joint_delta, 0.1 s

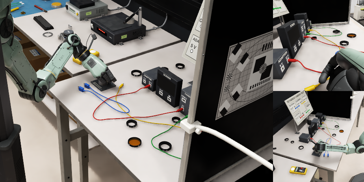R joints 13 21 86 -54 -102 131, 579 -318 47, 37 -53 -77, -82 -57 0, 16, tips 23 31 129, 23 80 131, 8 53 89, -13 48 80. Torso joints 715. Base. Camera -1091 -648 1098, 83 10 -55, 15 -99 5

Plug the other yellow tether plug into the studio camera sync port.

R505500503500503492499t498501500i500500500m500499500r500500499 B500500500
